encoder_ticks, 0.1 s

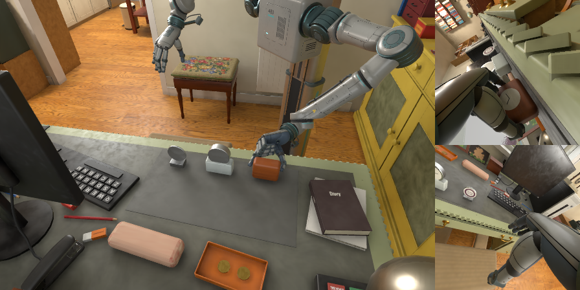R joints 156 -1 13 104 11 -19 -11, 580 -70 982, 0 0 -100, 93 37 0, 93, tips 15 -10 122, 21 103 119, 4 105 123, -13 105 119, -28 101 98. L joints 147 80 -18 121 -64 66 -139, 496 426 802, 67 70 -24, -72 69 1, 53, tips 14 3 122, 16 -98 120, 7 -33 70, -8 -29 64, -17 -31 57. Torso joints 747. Camera 912 853 1410, -37 -65 -66, -86 51 -3
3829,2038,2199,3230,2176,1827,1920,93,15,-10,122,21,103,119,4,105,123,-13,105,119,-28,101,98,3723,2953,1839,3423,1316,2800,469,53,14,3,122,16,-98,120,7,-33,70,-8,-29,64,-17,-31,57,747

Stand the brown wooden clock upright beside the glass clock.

3828,2038,2199,3229,2176,1827,1921,93,15,-10,122,21,103,119,4,105,123,-13,105,119,-28,101,98,3724,2952,1838,3423,1315,2800,474,38,16,-4,123,15,-95,121,7,-33,70,-8,-29,63,-16,-30,58,746
